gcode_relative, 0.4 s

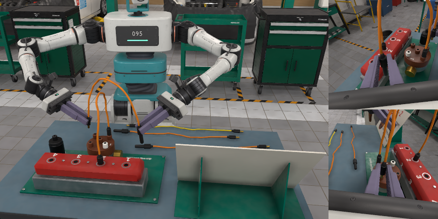R 556 -172 185, 32 84 -44, 93 -36 -1, 15. L 664 51 211, 46 -78 -42, -86 -51 0, 19. Base. Camera 1578 148 759, -89 -1 -46, -1 100 -1

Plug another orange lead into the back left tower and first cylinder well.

T1 G91 G1 X56.0 Y54.0 Z-2.5 A4.6 B-1.9 C-2.4 S0.0
T2 G91 G1 X65.5 Y-32.2 Z-9.9 A-4.0 B-2.1 C4.7 S0.4
